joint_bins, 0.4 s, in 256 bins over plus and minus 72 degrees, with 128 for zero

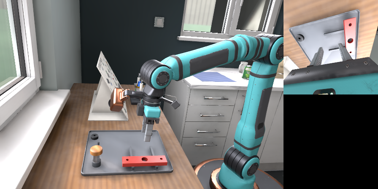R joints -17 0 104 -2 73 18, 637 169 83, 6 -1 -100, 2 100 -1, 50. Camera 784 800 473, -17 -92 -35, -98 16 8

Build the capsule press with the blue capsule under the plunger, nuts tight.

121 134 125 129 129 135 116
